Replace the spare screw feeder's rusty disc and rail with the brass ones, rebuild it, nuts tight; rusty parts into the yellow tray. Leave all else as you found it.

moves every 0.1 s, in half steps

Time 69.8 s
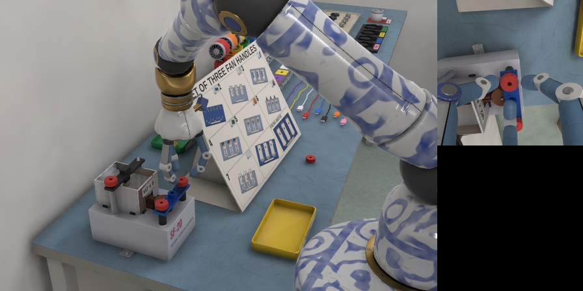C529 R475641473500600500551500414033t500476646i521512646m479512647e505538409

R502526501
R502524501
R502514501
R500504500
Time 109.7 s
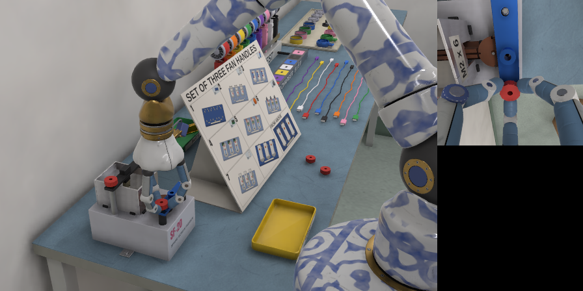C529 R467645453500600500566500424020t500482646i515510645m485509646e532533447

R503500499500384500500
R503500499500426500500
R503500499498470499500t500516492i482491490m521491488
hold
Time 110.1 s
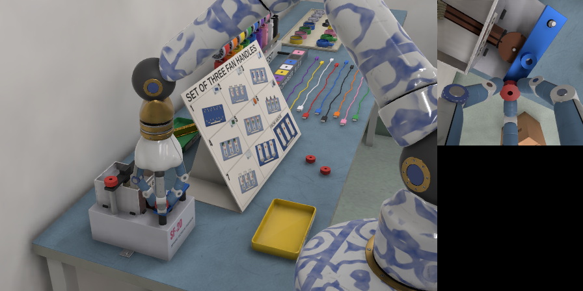C529 R467645453500600500592500461020t500482646i515510645m485509646e535536451

hold
Rt500512494i486493493m516493492
Rt500504498i495497498m506497498
R503500499500504500500t500499500i501500500m499500500
R503500499500512500500t500499500i501501500m499501500
R501500498500548500500t500499500i501501500m499501500
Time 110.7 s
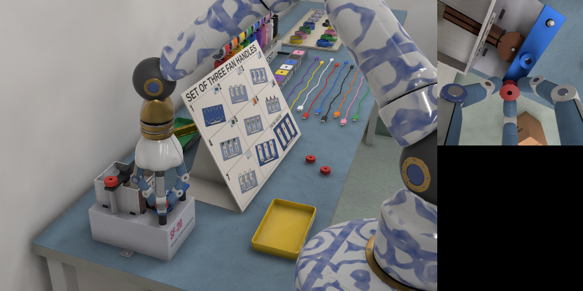C529 R468644453500600500591500458023t500480647i516510646m483510647e535536451

R501502498500590500500t500498500i502502500m499502500
R500500500501614498500m498501500
R500500500501618498500t500499499
R500500500500618500500i500500499
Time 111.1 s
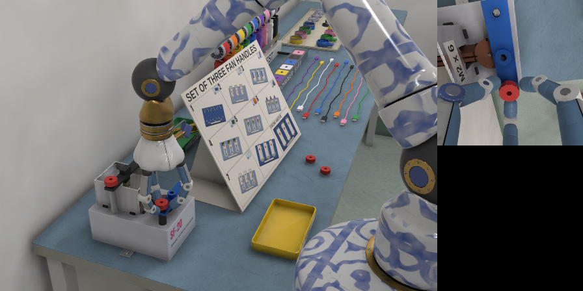C529 R468645453500600500540500408027t500478647i518512646m482511647e531533445

R500500500500618500500t500499500i501500500
R500498500500618500500m499500500
R500500500500618500500i502500501
R500500500500618500500
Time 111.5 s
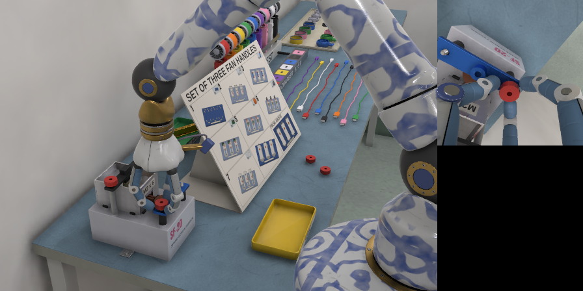C529 R468645453500600500457500410029t500477647i519512646m481511647e528530438

R500500500501618498500
R500498500501618498500
R500498500502618501500
R502500501502618501500
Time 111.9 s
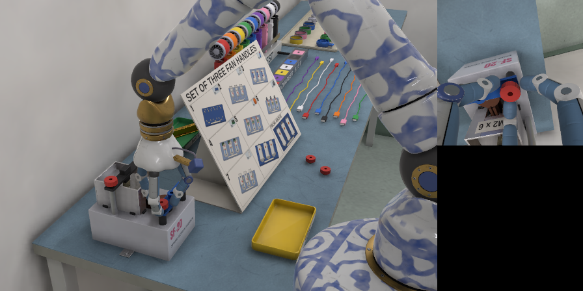C529 R467645453500600500404500473029t500477647i520511646m480511647e524528431

R500500500500618500500
R500500500500618500500
R500500500502618501500
R500500500502618501500
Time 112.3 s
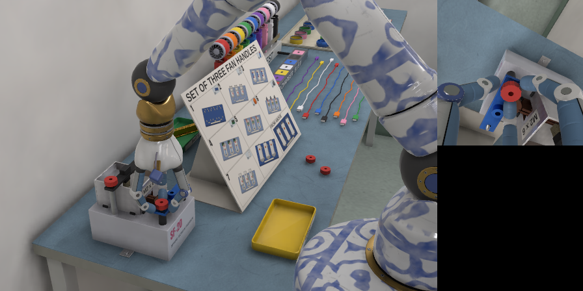C529 R467645453500600500416500554029t500477647i520511646m480511647e521528425

R500500500500618500500
R500500500500618500500
R500500500502616501500
R500498500502616501500
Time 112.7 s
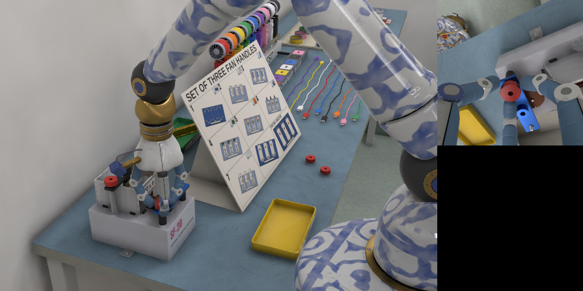C529 R467645453500600500485500599029t500477647i520511646m480511647e517528418

R502500501500618500500
R502500501500618500500
R500500500502618501500
R500498500502618501500
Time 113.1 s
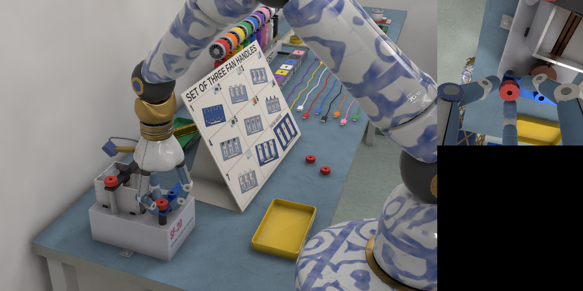C529 R467645453500600500565500576029t500477647i520511646m480511647e513530412

R500500500502618501500
R500500500503618499500
R501500498502618501500
R500500500502618501500
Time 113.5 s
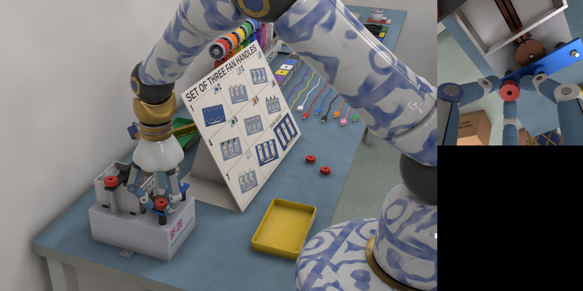C529 R467645452500600500599500512029t500477647i520511646m480511647e510532405

R500500500502610501500
R500500500500570500500
R500498500500528500500
hold
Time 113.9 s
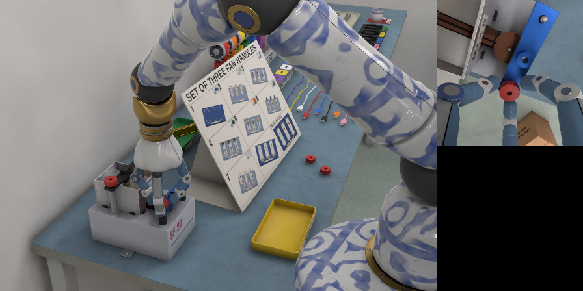C529 R467645452500600500587500451029t500477647i520511646m480511647e507535401

R500500500
Rt500503500i498499500m503498500
Rt500505500i496498500m505497500
Rt500505500
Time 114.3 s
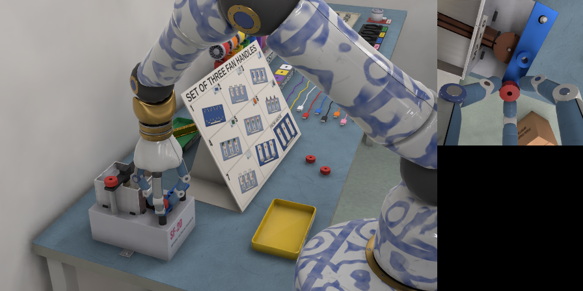C529 R467645452500600500587500451024t500480647i517510646m483510647e507535401

R500500500500498500500t500505500i496498500m505497500
Rt500500499i496498500m501500499
Rt500504498i496498498m506497497
R501500498500492500500t500510495i490494494m513493493
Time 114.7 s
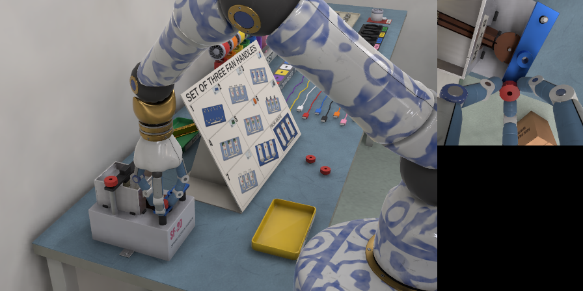C529 R467645452500600500588500452022t500481647i516509647m484509647e507535401

R500500500500454500500t500514494i486491491m517490490
R500500500498412499500t500511496i489493494m514492493
R500500500498388499500t500511495i488493494m514492493
R502500501498382499500t500512495i487492493m516491492
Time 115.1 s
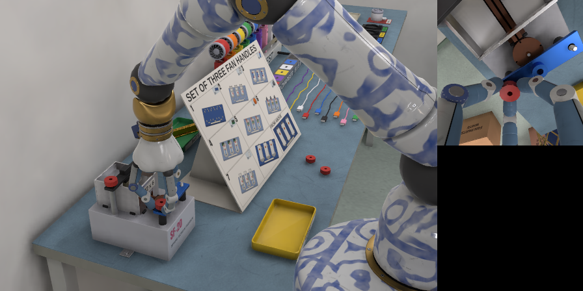C529 R467645452500600500599500513020t500482646i515509646m484509647e509533405

R502500501498382499500t500514493i485491491m518490490
R500500500498382499500i484490491
R500500500498382499500t500515493
R500500500498382499500
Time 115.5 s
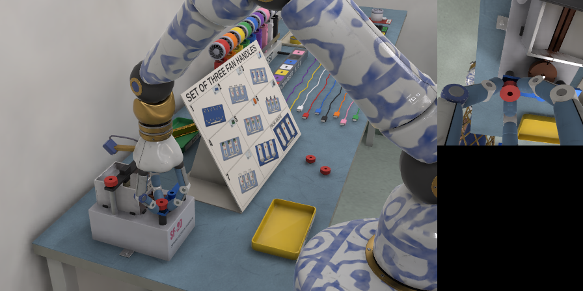C529 R467645453500600500556500583020t500482646i515509646m485509647e513530412

R502500501500382500500
R503500499498382499500
R502500501498382499500
R502500501498382499500
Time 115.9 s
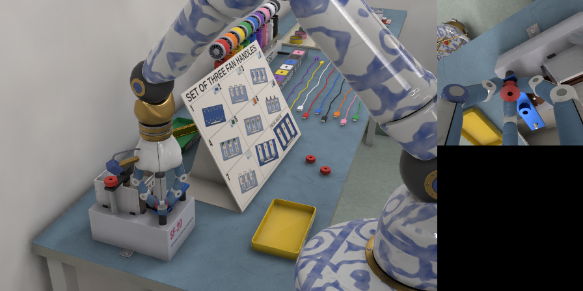C529 R467645453500600500475500597020t500482646i515509646m485509647e517529418

R502500501498382499500
R502500501498382499500
R502500501498382499500
R502500501498382499500
